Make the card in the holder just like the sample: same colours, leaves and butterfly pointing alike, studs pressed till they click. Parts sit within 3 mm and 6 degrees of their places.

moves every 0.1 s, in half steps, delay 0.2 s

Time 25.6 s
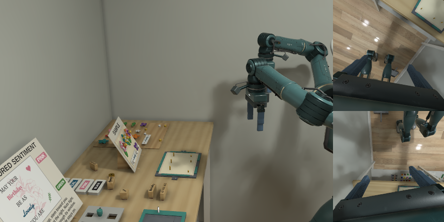C519 R607624675501600500509500400110e673590705 L577633589500600500490500600110e606595522

hold
L508500479
L522500446
L535498416
L542498402
L544500397
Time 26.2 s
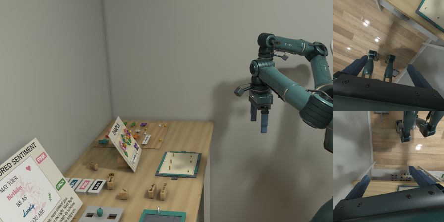C519 R607624675501600500509500400110e673590705 L580633582499600500490500600110e607595516

L543500395e539508397
L544500393e552504400
L544500393e567496404
L545500394e571504409
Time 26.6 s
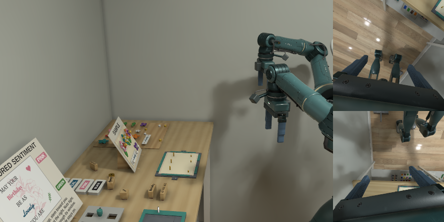C519 R607624675501600500509500400110e673590705 L590633560499600500490499600110e613597494

L546500394e571518413
L545500394e569530420
L542498398e573532428
L539498406
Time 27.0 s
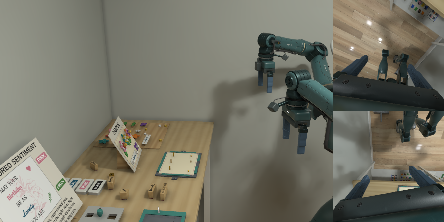C519 R607624675501600500509500400110e673590705 L599633537500600501490499600110e628599474

L534500419
L522500446
L511500475
hold
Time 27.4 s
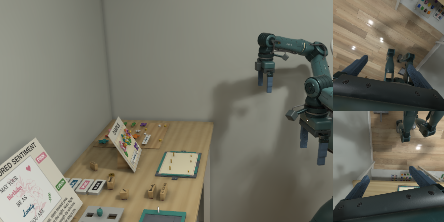C519 R607624675501600500509500400110e673590705 L607633519500600501490499600110e642606461

hold
hold
R500496500 L500496500
R500486500e500486500 L500486500e500484500
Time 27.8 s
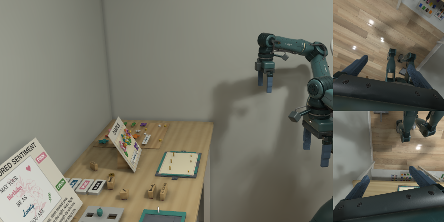C519 R607624675501600500509500400110e673590705 L608633518500600500491500600110e644607459

R500472500e500472500 L500472500e502468499
R500460500e500460500 L500460500e500460500
R500452500e499454498 L500450500e498456501
R500448500e499452498 L498448501e499452503
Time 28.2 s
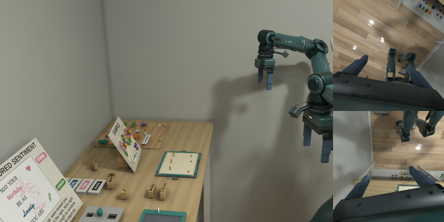C519 R607620675501600500509500400110e673587705 L608628518500600500491500600110e645604459

R500452500e499456498 L500454500e500454500
R500458500e500458500 L500460500e500460500
R500460500e500458500 L500460500e500460500
R500460500e500458500 L500458500e500458500
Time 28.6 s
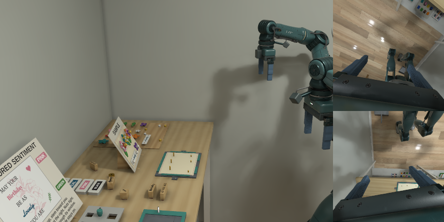C519 R607609675501600500509500400110e673577705 L608618518500600500491500600110e644594459

R500460500e500460500 L500458500e500458500
R500460500e500460500 L500460500e500460500
R500460500e500460500 L500460500e500460500
R500460500e500460500 L500460500e500460500
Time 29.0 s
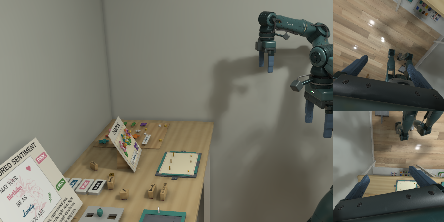C519 R607600675501600500509500400110e673568705 L608609518500600500490500600110e644585459

R500460500e500460500 L500462500e500460500
R500462500e500460500 L500462500e500460500
R500468500e499464503 L500468500e501464497
R500480500e500474504 L500480500e503474497
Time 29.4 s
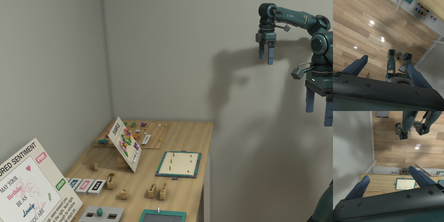C519 R607592675501600500509500400110e673560705 L608600518500600500491500600110e644577459

hold
hold
hold
hold
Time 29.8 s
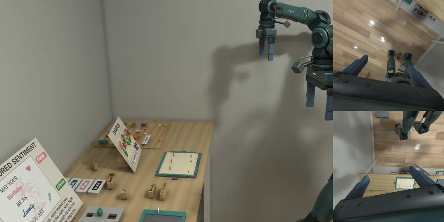C519 R607588675501600500509500400110e673554705 L608597518500600500491500600110e645571459

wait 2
B501498502
B502495506
B503491510
B504488512
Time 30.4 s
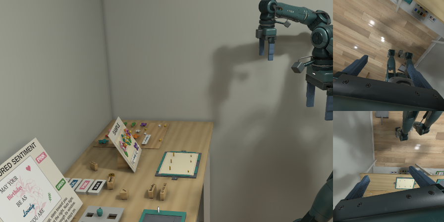C519 R607588675501600500510500400110e672554705 L608597518500600500490500600110e645571459

B506485515
B507482519
B508479522
B509476524
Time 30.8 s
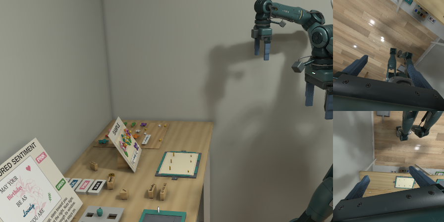C519 R603588677501600500512500401110e666554709 L608597519500600500488500599110e647571463

B510474527
B512472530
B513470532
B513468534
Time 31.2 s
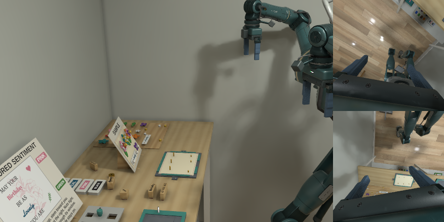C519 R590588681501600500520500402110e652554717 L608597524500600500480500598110e651571470

B513466536
B514465537
B515463539
B516462540
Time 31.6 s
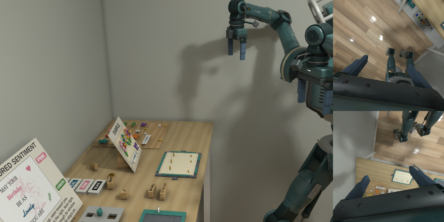C519 R574588684501600500530500405110e632554727 L607597530500600500470500595110e656571480

B516462541
B516461542
B516460542
B517460542
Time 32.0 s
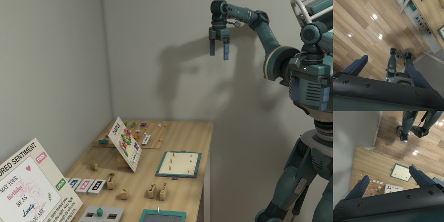C519 R557588686501600500540500408110e607554735 L606597536500600500460500592110e660571493

B517461542
B516461541
B515462540
B515463539
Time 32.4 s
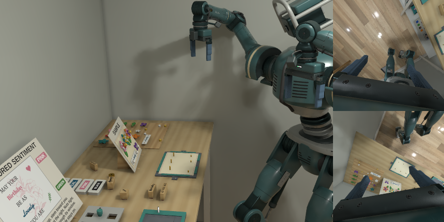C519 R534588685501600500552500415110e580554740 L604597544500600500448500585110e662571507

L500500500 B515464539
B514465537
B514467535
B513469533
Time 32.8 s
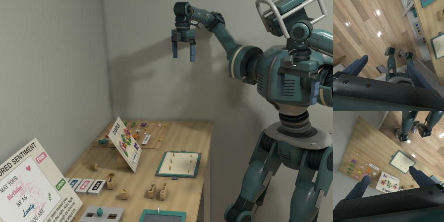C519 R515588682500600501562500421110e554554742 L601597550500600500438500579110e664571520

B512471531
B510473528
B509475526
B508478523
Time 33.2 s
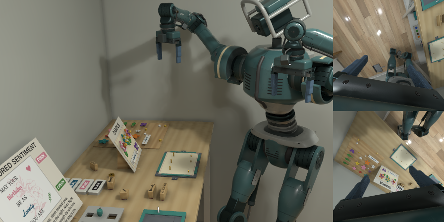C519 R499588678500600501569500428110e532554742 L598597554500600500431500572110e663571532

B508481520
B507484517
B505487513
B503490510
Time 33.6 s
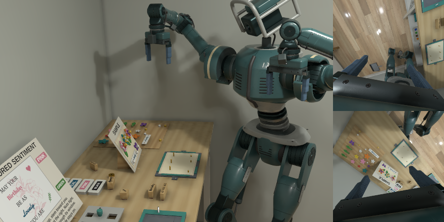C519 R489588674500600501574500433110e516554740 L596597558500600500426500567110e662571540

B502493507
B502497504
hold
hold
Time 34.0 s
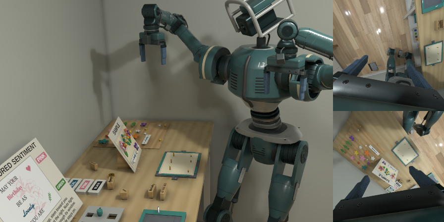C519 R483588672500600501576500436110e509554739 L594597560500600500424500564110e661571543

hold
hold
hold
hold
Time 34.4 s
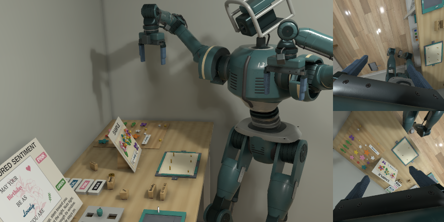C519 R483588671500600501577500436110e509554739 L594597559500600500423500564110e661571543

E498501
E482512
E452530
E419551
E394566
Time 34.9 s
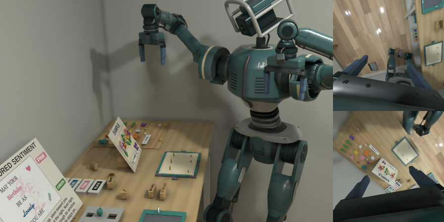C519 R483588671500600501577500436110e509554739 L594597559500600500423500564110e661571543

E387570
E401562
E432543
hold
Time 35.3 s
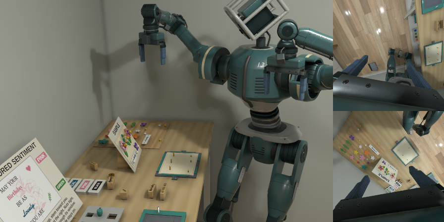C519 R483588671500600501577500436110e509554739 L594597559500600500423500564110e661571543

hold
hold
hold
hold
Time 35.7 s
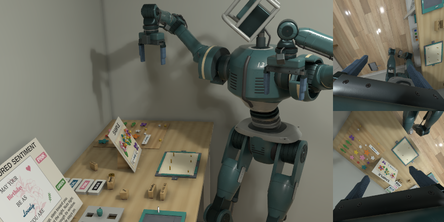C519 R483588671500600501577500436110e509554739 L594597559500600500423500564110e661571543

hold
R494516514500514500500
R488534529500530500460
R481548543500536500460
R477556550500538500460e519536536
